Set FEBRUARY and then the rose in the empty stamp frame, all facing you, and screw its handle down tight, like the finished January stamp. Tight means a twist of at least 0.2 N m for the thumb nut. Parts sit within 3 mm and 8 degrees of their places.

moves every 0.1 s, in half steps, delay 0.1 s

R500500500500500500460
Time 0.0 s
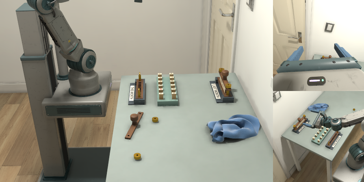C527 R525598677599515500504476403110e401584619

R501506493500500500460
R504518482500502503460
R508536460501512510460
R512554442503524520500
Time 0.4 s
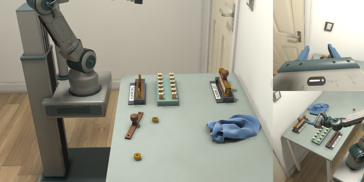C527 R525600675599516499503476403052e401584619

R512564433506534528500
R511566432510540532500e521478535
R510562433513544535500e530476538
R510560436514544534500e534476542
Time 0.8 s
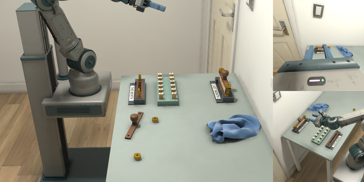C527 R527613662591535478484480403035e402582624

R508560438516544532500e537476545
R504560439519544530500
R504560439521544530500
R504558442523544528500
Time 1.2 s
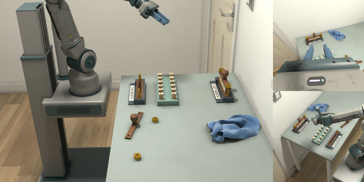C527 R529625649571557459459486410035e409577632

R505558443524544527500
R504558445524544524500
R503556446526544523500
R504556448527544521500
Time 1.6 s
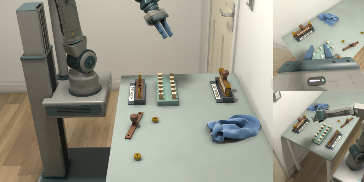C527 R529637637545576453436491424035e419573642

R505556449530544518500
R505556452531544517500
R504554453531544514500
R507554453533544513500
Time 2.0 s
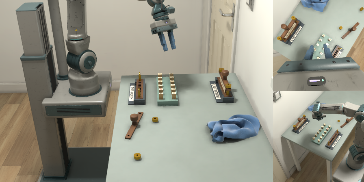C527 R530648627521589460416495446035e432572655

R507554453533544510500
R508554455534546508500
R508554460533546507500
R508556466533544504500
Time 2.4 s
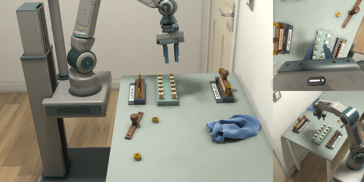C527 R531659618505597478403499474035e450575666

R507566473531542503500
R506576477528538500500e578534490
R506574486520526500500
R501556493510512499500
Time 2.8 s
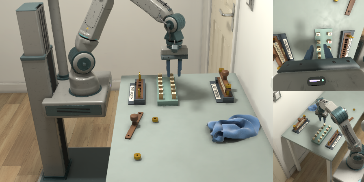C527 R533673612500600498400500502035e468581665

R499532499
R500514500
hold
hold
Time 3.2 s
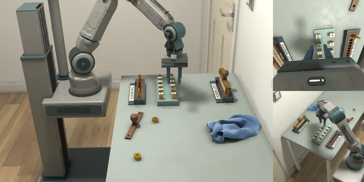C527 R533679612500600500400500504035e473584664

hold
R499494504
R497492508
R497506508
R500524506500498500500
